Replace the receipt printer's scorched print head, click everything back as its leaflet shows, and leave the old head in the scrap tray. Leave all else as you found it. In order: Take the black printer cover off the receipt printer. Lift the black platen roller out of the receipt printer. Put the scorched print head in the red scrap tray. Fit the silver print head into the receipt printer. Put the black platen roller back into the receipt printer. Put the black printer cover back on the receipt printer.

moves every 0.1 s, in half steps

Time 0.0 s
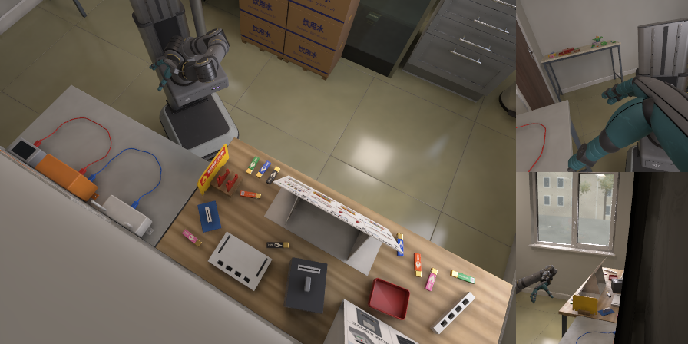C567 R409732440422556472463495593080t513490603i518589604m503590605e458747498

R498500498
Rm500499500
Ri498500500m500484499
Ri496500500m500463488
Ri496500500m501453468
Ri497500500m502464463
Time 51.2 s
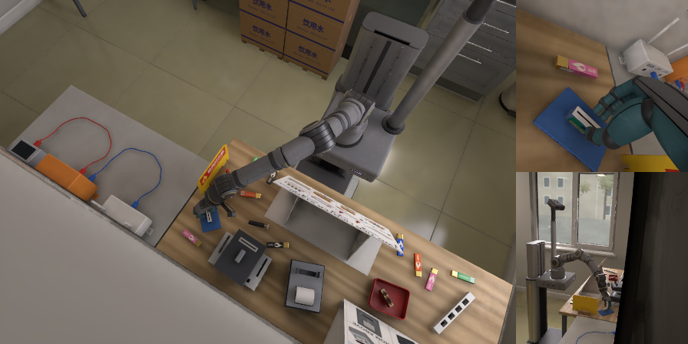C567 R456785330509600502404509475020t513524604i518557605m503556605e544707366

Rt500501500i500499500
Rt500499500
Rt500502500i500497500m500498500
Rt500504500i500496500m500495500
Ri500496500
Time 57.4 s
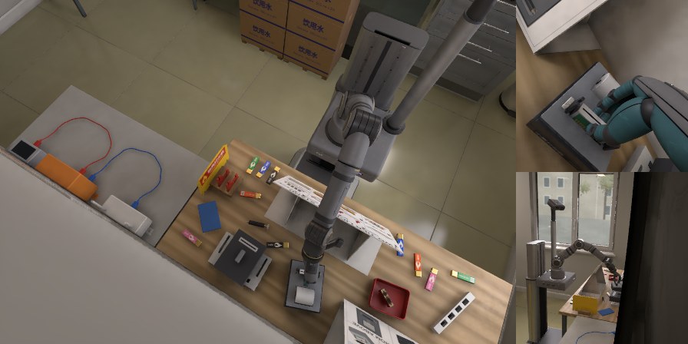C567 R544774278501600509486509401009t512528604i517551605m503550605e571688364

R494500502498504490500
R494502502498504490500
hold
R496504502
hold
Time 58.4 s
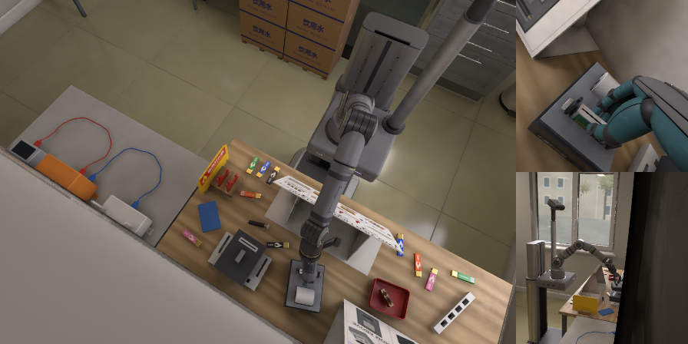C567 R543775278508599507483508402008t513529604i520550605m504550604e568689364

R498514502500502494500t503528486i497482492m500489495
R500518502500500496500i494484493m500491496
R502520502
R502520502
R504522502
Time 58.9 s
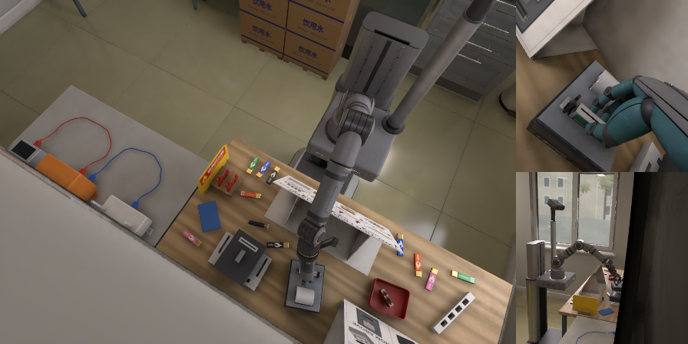C567 R543776278510599506482508402008t514528604i524548604m504549604e566689364

R504524502
R504526502i493484492
hold
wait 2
R502512502t501516494i496491496m500496498
R502506502t501500500i501500500m500499500
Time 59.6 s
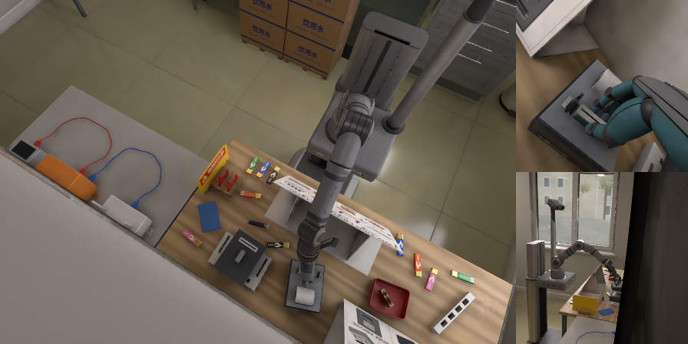C567 R543777278510599506483508402008t514528604i522548604m504549604e566690364

R502504502t500499500i501501500m500501500
Rt500499500i501501500m500502500
Rt500499500i500501500
R502498502
R500476502t500494500i500507500m500508501
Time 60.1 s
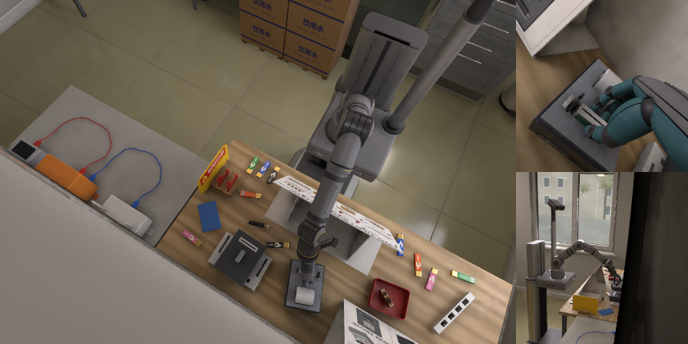C567 R543777278511599507483509402013t514525604i523551605m504551604e566690364

R500452500t499494500i498509500m500510501
R500434500i497509500m499508501
R498434500t499498500i496504501m499502501
R500452500i497501501
hold
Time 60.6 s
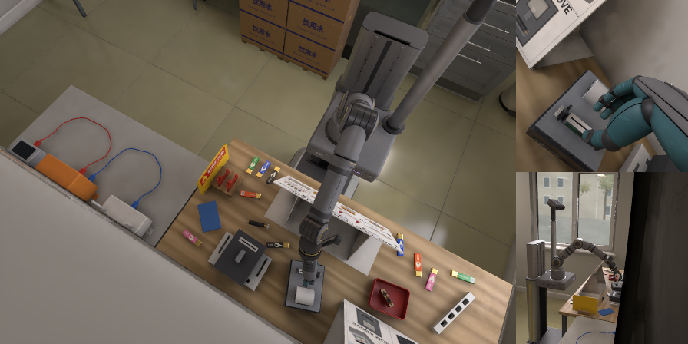C567 R543767278511599507483509402027t513519604i519560605m503559605e568686366

Ri499499500
hold
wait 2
Ri500501500
Rt500493502i499509502m500493495
Rt500483501i497520501m501482481
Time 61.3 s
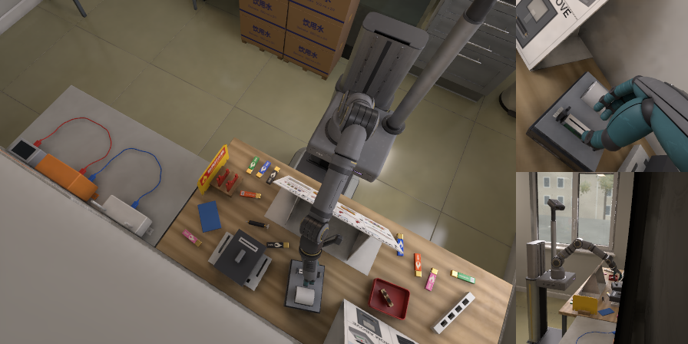C567 R543766278511599507483509402031t513516605i518564607m503555602e569686367

Rt500475500i496526499m502481469
Rt500477498i495521497m502486465
Rt500485497i497512497m501496479
Rm500498491
Rm500499495
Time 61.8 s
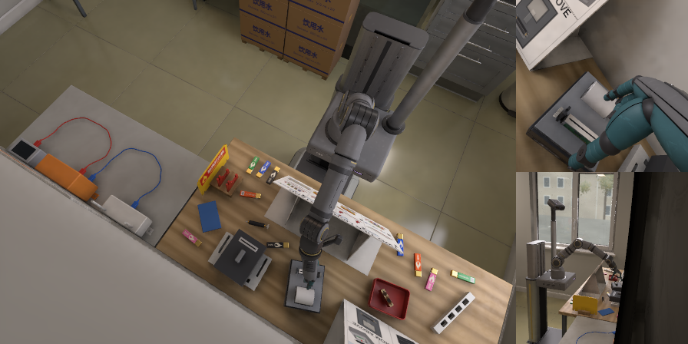C567 R543766278511599507483509402060t513490603i513589604m505537566e569686367

hold
Rm500500497
R494494504500500498500t500510501i500495501
R488486508t500516501i500489501e500496506
R470486520498500494500t500516501i500489501e490494512
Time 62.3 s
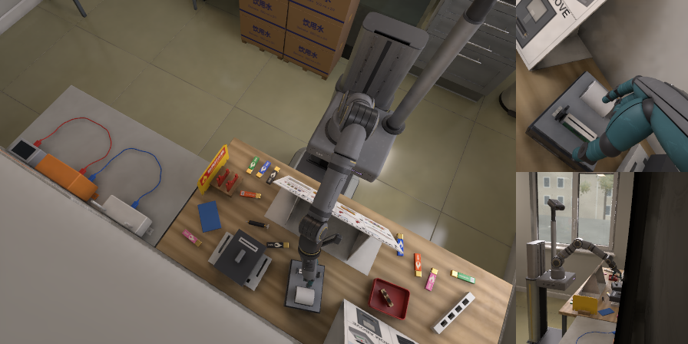C567 R542765279511599507483509402045t513501604i513581605m505537562e568686367

R450492537496500490500t500513500i500487500
R425504553496502486500t500514500i500487500
R403512569494502482500t500514500i500487500
R387518579494502478500t500511500i500488500
R379520585492502476500t500501500i500497500
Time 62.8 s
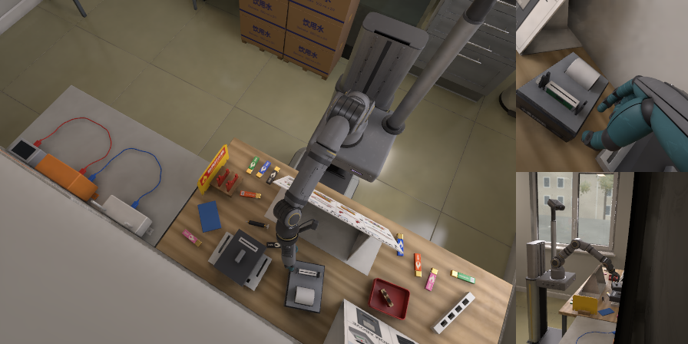C567 R528766289521598504483507402018t513519604i513563605m505537562e560685372

R377520587492502476500t501510498i501488498m500500498
R377520587492502476500t500501500i500496500m501500500
R381520593492502476500t500502500i500496500m500500501
R387520599492502476500t500507499i500493499m499500500
R401522607490502478500t500499500i499500500m499500500
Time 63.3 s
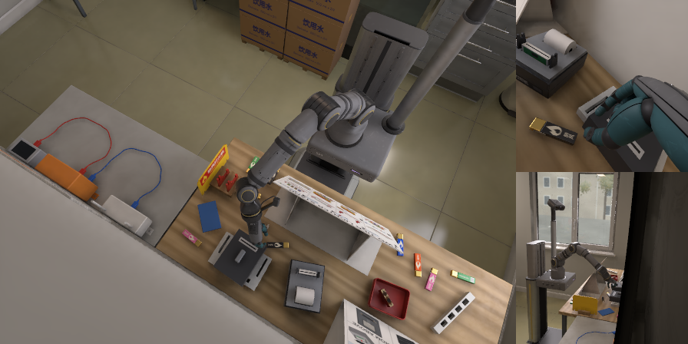C567 R505770306536593498483505402008t513525604i513554604m505536562e545691379

R423524613488502480500t501508498i501492498m500500499
R447534605490502484500t500496501i500504501m500500501
R467548584492502488500
R481560558494500492500i499505501m500500501
R490564532
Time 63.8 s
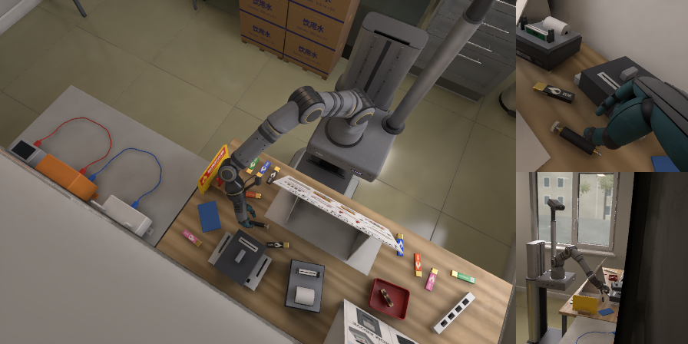C567 R497778323545589492482500402012t513522604i513557605m505536563e535696387

R496552514
hold
hold
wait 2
R500500500
hold
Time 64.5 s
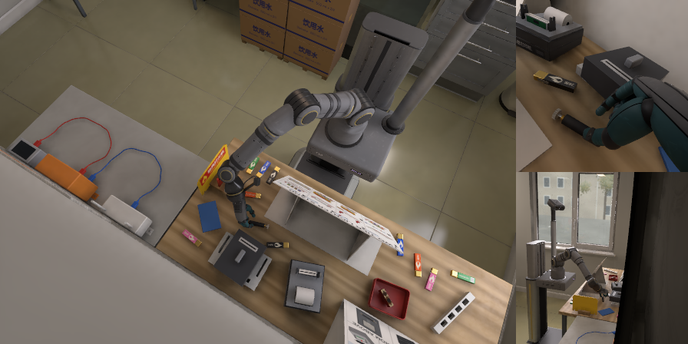C567 R496783324545589492482500402012t513522605i513557605m505536563e533699387

R504504500500502500500t500503500i500499500
R512514498500506500500t500507499i500495499m500500498
R518524496500510502500t500502500i500499500m500500499
R520534494502510502500t500498500
R516538496502508502500m500500501
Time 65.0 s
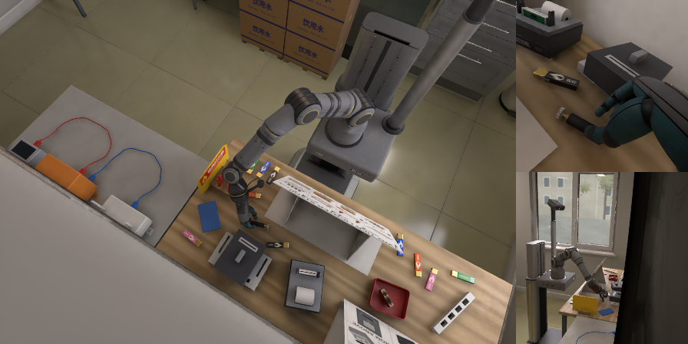C567 R499787323544589490478500402009t513524604i513556605m505536562e533698387

R512538498502506500500
R508530498
R504520500
hold
hold
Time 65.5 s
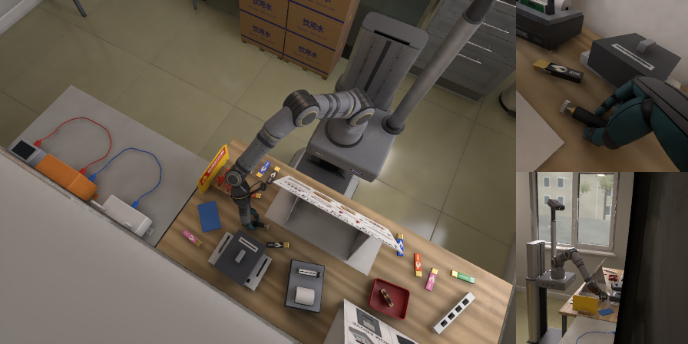C567 R500792323544589490476501403011t513522604i513556605m505536562e532700387

Rt500505500i500496500
hold
Rt500505500
Rt500504500i500496500
Rt500501500i499500500
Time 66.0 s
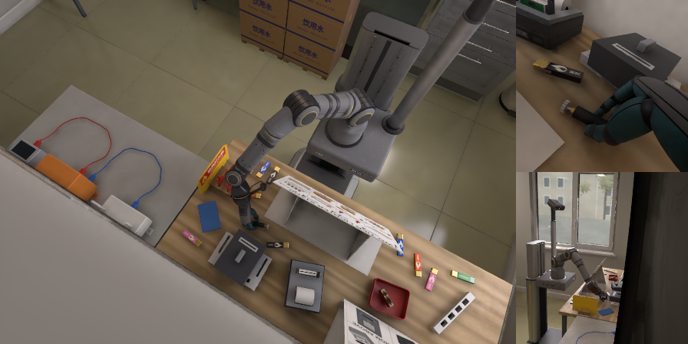C567 R500792323544589490476501403005t513527605i513553605m505536562e532700387

Rt500504499i500496499
Rt500508497i501492497m500500498
Rt501511496i502489496m500500497
hold
Rm500500497
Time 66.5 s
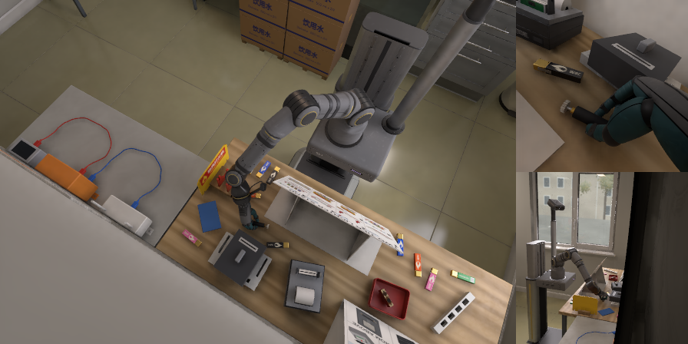C567 R500792323544589490476501403003t513528604i513551605m505537560e532700387

hold
Rm500500497
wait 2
R500472500m500500498
R500442498
R496412490
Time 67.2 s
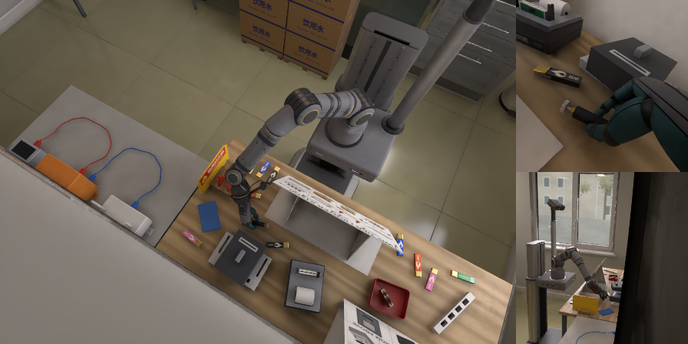C567 R500787323544589490476501403003t513528604i513551605m505537555e533698387

R492396476502498500500m500500498
R483402448504498498500
R479416420506496498500
R491438402508496496500m500501499
R511452394510496498500
